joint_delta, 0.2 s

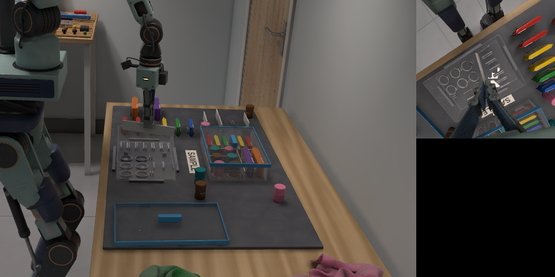R joints 37 26 20 131 -20 25 15, 368 -117 126, 1 0 -100, 28 96 1, 2. Torso joints 406. Base. Camera 298 -1783 822, 14 90 -41, 99 -12 8

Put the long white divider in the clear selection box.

R506501493509483493479498 B500500500
